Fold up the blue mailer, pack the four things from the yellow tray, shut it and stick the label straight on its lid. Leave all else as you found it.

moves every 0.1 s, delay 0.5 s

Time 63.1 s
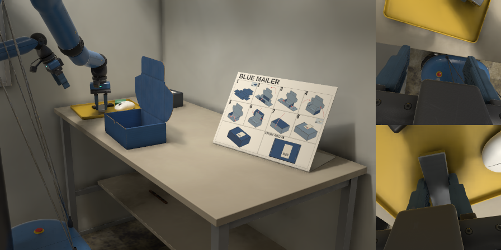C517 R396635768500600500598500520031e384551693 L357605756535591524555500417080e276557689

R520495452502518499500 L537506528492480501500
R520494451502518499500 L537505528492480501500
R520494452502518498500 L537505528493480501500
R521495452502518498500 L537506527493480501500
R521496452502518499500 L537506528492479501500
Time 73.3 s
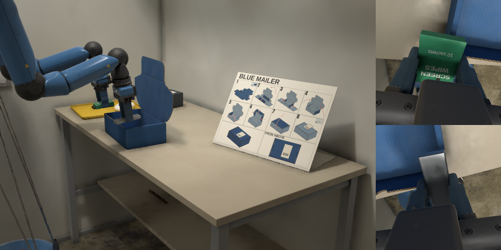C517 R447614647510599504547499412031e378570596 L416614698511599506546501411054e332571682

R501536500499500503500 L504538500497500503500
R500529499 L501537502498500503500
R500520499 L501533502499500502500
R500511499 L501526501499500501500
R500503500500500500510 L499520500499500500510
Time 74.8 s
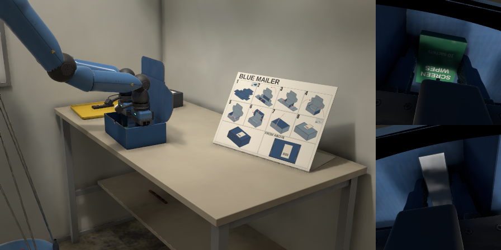C517 R456642659500600500548500412037e397559612 L439641692500600500548500412061e363558684

R479475472501501497540 L473471508501501498500
R472488463502501496540 L462484510501501497500
R469495459502501496533 L455493512502501497500
R468498458502502496500 L451498513502502497500
R469499458502502495500 L452499514502501496500
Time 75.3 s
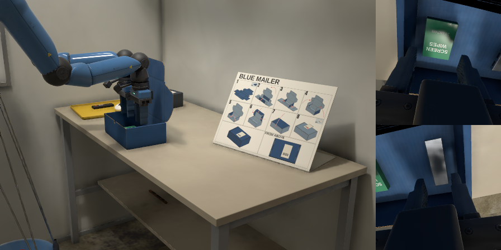C517 R455618657501600501547500412037e392563607 L437619693501600501548500412062e356562684

R469499458502502495500 L452499514502501496500
R469499458501502496500 L452499513503501497500
R469499458501501496500 L453499513503501497500
R472499461502501496500 L453499513502502497500
R482499476 L453499513502502497500
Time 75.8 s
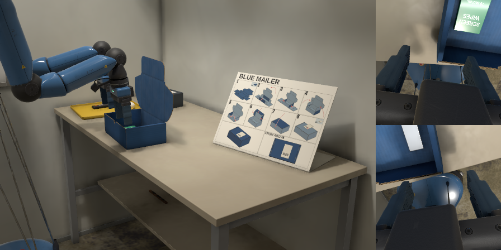C517 R439614636510599505545500411080e369572588 L413614699508600503546499411080e331571683

L457499512502501497500
L474500507502500498500
hold
L501501501
hold
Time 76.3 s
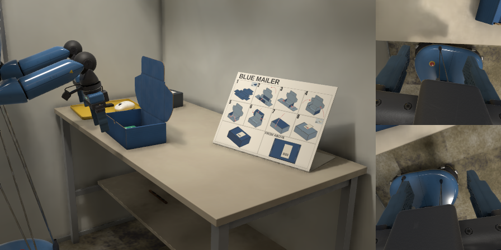C517 R425613616517598508543500410080e348572575 L390614706515599506543499410080e310573678

hold
R499499500500500499500
B501501503
R500500500 B506504513
B512508526
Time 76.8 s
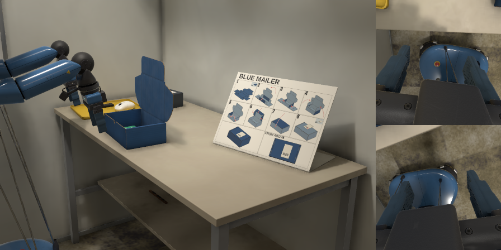C517 R425614616517598508543500410080e345572574 L381614708517598508543500410080e298572673

B518513539
B523517551
B527521560
B530523567
B532525571
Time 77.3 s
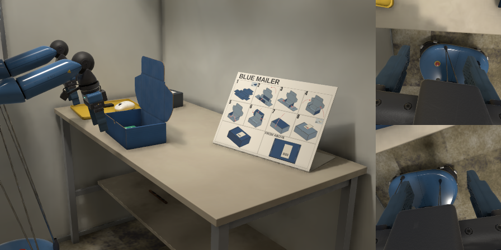C517 R425613620517598509545500411080e347572576 L379613711517598509545501411080e298572673

B532525573
B531524572
B529523567
B527521561
B523517552
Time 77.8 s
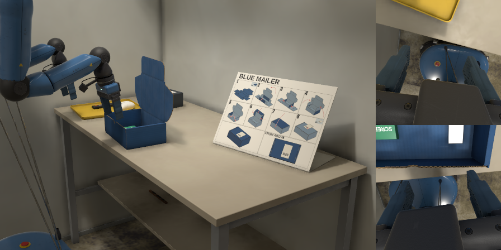C517 R431614660515598512564500423080e362572597 L366614739514598512564500423080e295572683

B518513540
B512509527
B506504513
hold
hold
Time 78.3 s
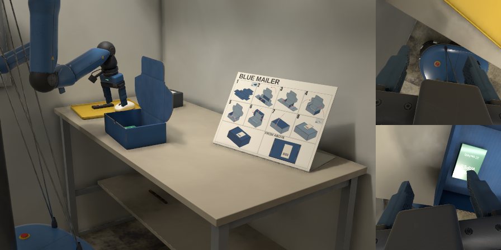C517 R424614710511598515582499443080e377572633 L341614768511598515582500443080e287572696

hold
hold
hold
hold
hold
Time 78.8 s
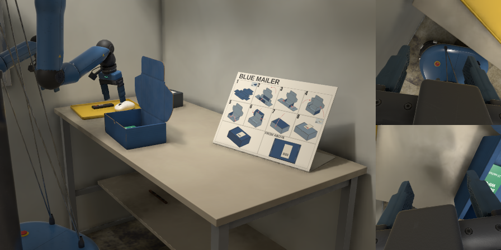C517 R422614718510598516585500447080e378572640 L335614772510598516585500447080e285572698

hold
R497500521500503501514 L518500505500505501488
R493500544499506502500 L536500511500509502500
R492501554499507502500 L544500515499511502500
R492502554499507502500 L544501515498511502500
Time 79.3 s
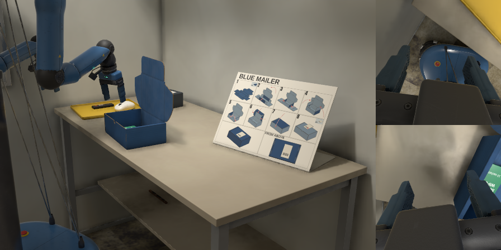C517 R422614718510598516585500447080e378572640 L335614772510598516585500447080e285572698

R491501553499507502500 L543501514499511502500
R491499551500507502500 L542500512500511502500
R491499550500507503500 L542499511500511502500
R491500550500507503500 L542499512499511502500
R491500552500507502500 L542500513499511502500
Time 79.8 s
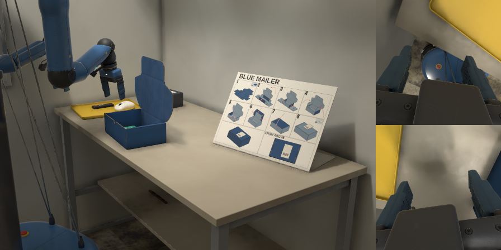C517 R419614739510599513579501439094e387573657 L353614778509599514576502435068e295573711

R492500549499507502500 L539500513499511502500
R495499530 L524500508
R498499509 L508499502500502499500
R499499499501500500500
hold
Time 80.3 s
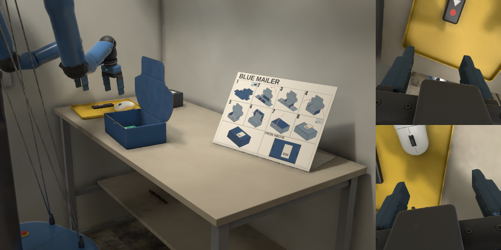C517 R414614764507599511571503429094e391570678 L374614784507599511562505422068e309571724

hold
hold
R501501501 L500501502
R502501501 L500501502
hold
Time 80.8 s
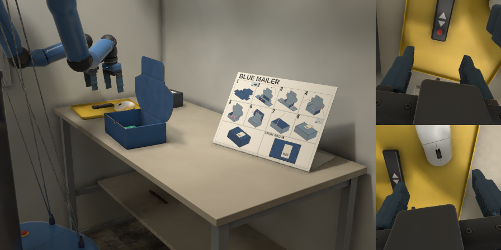C517 R412614775507599510567503426094e393565691 L382614786507599510555505417068e317568730

hold
hold
R510515509497498502494 L509515506498500502488
R521530519494497504500 L517530512496501503500
R523535521493497504500 L521535515495501503500
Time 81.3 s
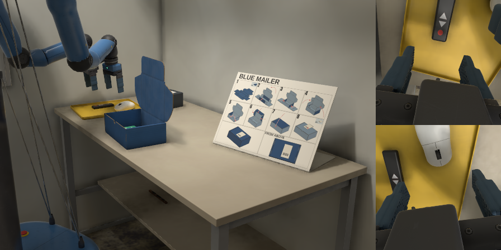C517 R413615775506599510567503426094e393565691 L382615787507599510555505417068e317568730

R519534517494497503500 L520535515494501503500
R511530509497498502500 L515532512496501503500
R504526503 L510528507498500502500
R499525500 L505524502499500500500
R498523499 L501520500
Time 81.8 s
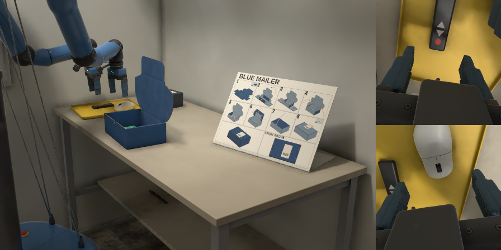C517 R418623780503600504569501428093e396561698 L387623790504600506554503416068e322566734

R499514500 L500513500
hold
hold
R500500499500500500460 L499500499500500500460
R500500499500500500460 L499500499500500500460
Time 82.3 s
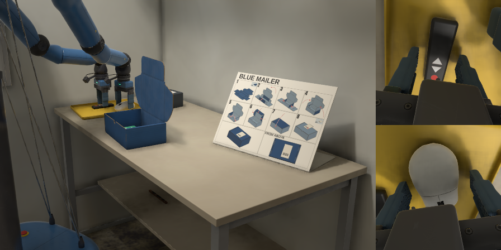C517 R422640783500600500571500429088e402549713 L393640794500600500554500416056e335555746

R500500499500500500460 L500500499500500500460
R500500500500500500460
R500500500500500500470 L500500500500500500460
L500500501500500500471
hold
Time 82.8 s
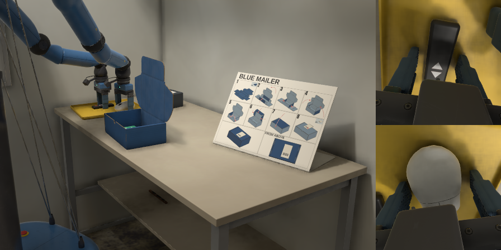C517 R422641783500600500571500429088e402548714 L393641795500600500554500416056e335555746

hold
hold
hold
hold
hold
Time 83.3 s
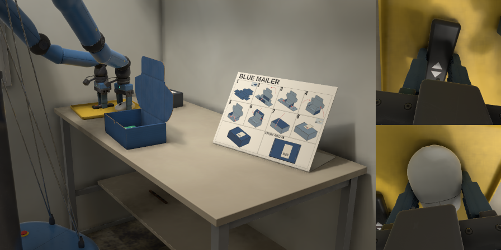C517 R422641783500600500571500429061e402548714 L393641795500600500554500416033e336555746

hold
hold
hold
R499500499
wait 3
R500482500 L499484499
R500465500 L499467499
R500460492501499500500 L495461498501499500500
R500465479501498499500 L484466493501496499500
R500471467501497498500 L474471489501494498500
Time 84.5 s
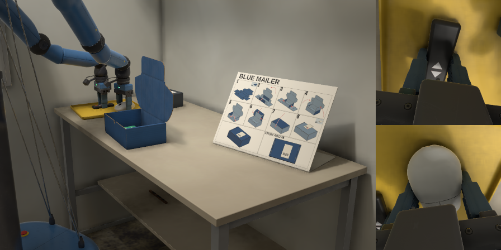C517 R422641783500600500571500429061e402549713 L393641795500600500554500416033e336555746

R500481457502496498500 L464480485502492498500
R500489450503495497500 L457488483503491498500
R501491447503495497500 L454491482503490497500
R501491447503495497500 L453491482503489497500
R501492447503495497500 L453492482503490497500
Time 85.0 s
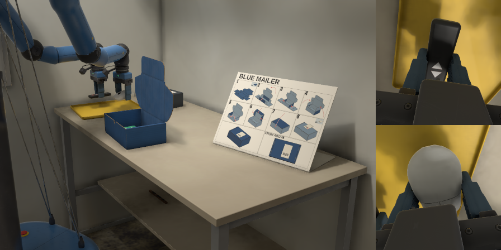C517 R422625777501600502572500431061e400558702 L388625793502600501557500418033e329561741

R501492447503495497500 L454492482503490498500
R500492447503495497500 L454492482503489498500
R500492447503495497500 L453492482503489497500
R501492447503495497500 L454492482503490497500
R501492453502496497500 L459492483503491498500
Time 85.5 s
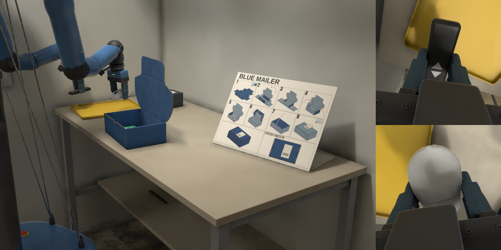C517 R422618750506599508578501438061e393571674 L365619783507599508571501429033e308571724

R500495472501498498500 L475495490502494499500
hold
hold
R501501502
hold
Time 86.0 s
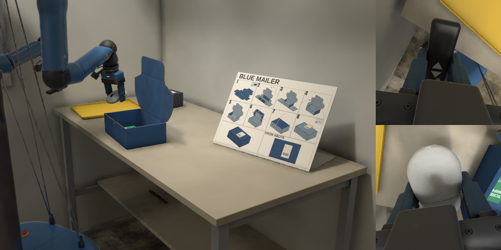C517 R423614719510598516584500446061e379572642 L338614773510598515584500445033e286572700

hold
R499498498 L499499497
R500499498 L499499498
hold
hold
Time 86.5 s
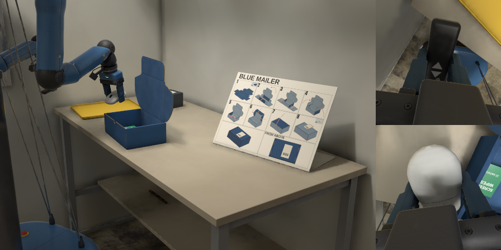C517 R423614717510598516585500447061e378572640 L336614772510598516585500447033e285572698

L500500500
hold
B498499496
B493495486
B486491472
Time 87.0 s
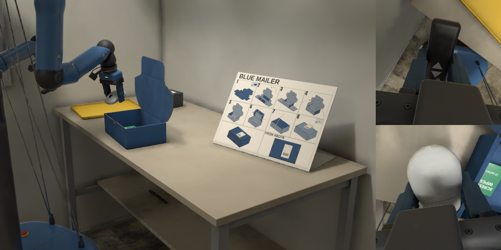C517 R423613717510598516585500447061e377572639 L336613772510598516585500447033e285572698

B479487459
B472484447
B467481438
B464480432
B463479428
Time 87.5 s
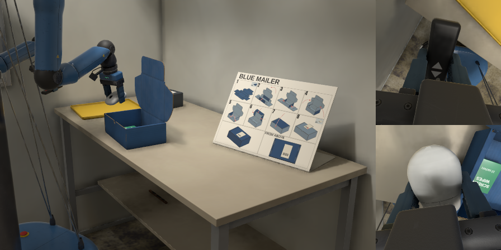C517 R424614712511598515583499444061e377572637 L339614770511598515583500444033e286572697

B463479428
R499499501 B464479429
B466481434
B470483442
B475486453
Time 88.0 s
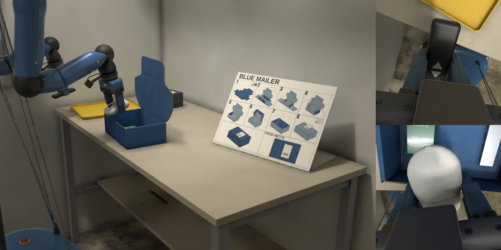C517 R431614670514598513568500427061e369572610 L360613744514598513569500427033e292572687

B482489464
B489493478
L501501503
hold
hold
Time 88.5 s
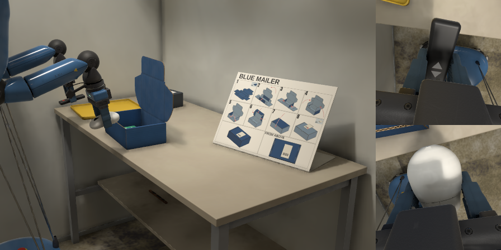C517 R425613620517598509547500412061e348572576 L377613711517598510547500412033e296572673

hold
hold
hold
hold
hold
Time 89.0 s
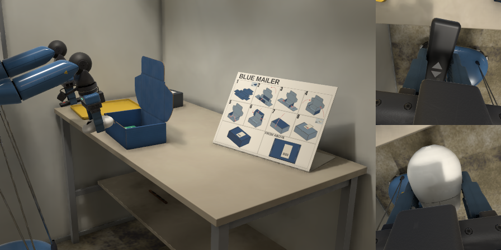C517 R424613614517598508544500410061e344572572 L379613707517598508544500410033e297572671

hold
L522500495499500501500
L544500488499499502500
L553500485499499503500
L553501485498499502500
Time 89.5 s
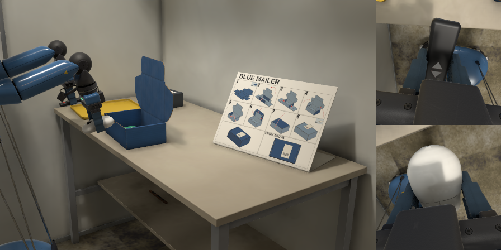C517 R423613614517598508544500410061e344572572 L379613706517598509544500410033e297572671

L552501486498499502500
L551500486498499502500
L551499486499499502500
L551500487499499501500
L551502487498499501500
